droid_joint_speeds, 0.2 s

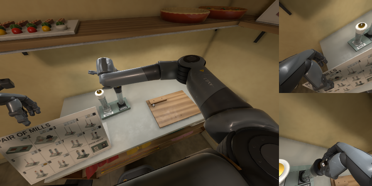R joints 84 37 -82 97 52 -89 107, 629 -6 262, 1 0 -100, 90 -44 0, 17, tips 16 30 123, 25 65 125, 6 62 123, -13 42 57. L joints 57 115 -55 114 -79 71 -145, 433 356 337, -34 -8 -94, -90 -26 35, 59, tips 17 -9 124, 27 -85 125, 6 -85 125, -16 -85 121. Torso joints 779. Base. Head -16 47. Camera 127 -22 683, 66 -19 -73, -28 -96 0

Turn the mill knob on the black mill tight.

[0.12, -0.65, 0.12, -0.82, 0.49, -1.00, 1.32, 0.98, 0.000, 0.000, 0.000, 0.000, 0.000, 0.000, 0.000, 0.000, 0.000, 0.000, 0.000, 0.000, 0.02, 0.00, 0.00, 0.00, 0.01, 0.02, 0.00, 0.38, 0.000, 0.000, 0.000, 0.000, 0.000, 0.000, 0.000, 0.000, 0.000, 0.000, 0.000, 0.000, -0.008, 0.000, 0.000, 0.00, 0.00, 0.00]
